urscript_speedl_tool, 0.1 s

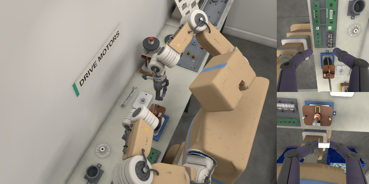R 79 1086 704, 12 99 -6, 43 0 90, 19, tips 0 -16 145, 0 20 146. L -47 1071 436, 0 100 0, -90 0 44, 46, tips 0 31 146, 0 -31 146. Base. Camera 1388, -3 83 56, 100 4 0

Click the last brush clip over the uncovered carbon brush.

speedl(in_tool([0.000, 0.003, 0.001, 0.00, 0.00, 0.00]), a=5) # right
rq_move(247) # right
set_thumb([0.000, 0.000, 0.000]) # right
set_index([0.000, 0.000, 0.000]) # right
speedl(in_tool([0.000, 0.000, 0.000, 0.00, 0.00, 0.00]), a=5) # left
rq_move(162) # left
set_thumb([0.000, 0.000, 0.000]) # left
set_index([0.000, 0.000, 0.000]) # left
set_base([0.087, 0.036, 0.00])
